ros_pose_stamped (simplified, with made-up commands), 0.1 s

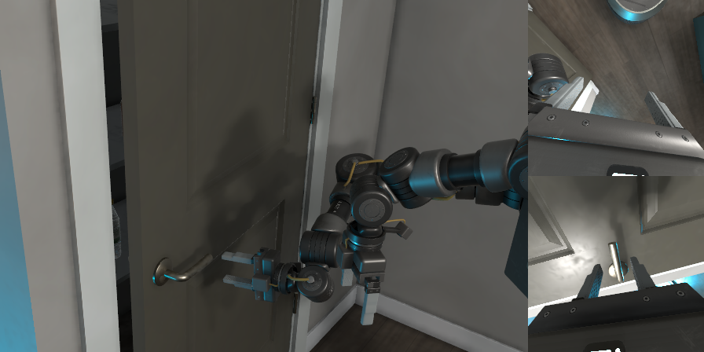R 731 -317 907, 84 -54 -10, -8 7 -99, 50. L 525 -52 1001, 0 0 -100, 0 100 0, 110. Camera 909 836 1685, -19 -89 -42, -98 18 5
right_pose: {position: {x: 0.7309, y: -0.3174, z: 0.9069}, orientation: {x: -0.351, y: 0.654, z: -0.586, w: 0.325}}
right_gripper: {position: 0.0500}
left_pose: {position: {x: 0.5252, y: -0.0519, z: 1.0010}, orientation: {x: 0.000, y: -1.000, z: 0.000, w: 0.000}}
left_gripper: {position: 0.1100}

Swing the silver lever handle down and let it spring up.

right_pose: {position: {x: 0.7318, y: -0.3183, z: 0.9069}, orientation: {x: -0.351, y: 0.655, z: -0.585, w: 0.325}}
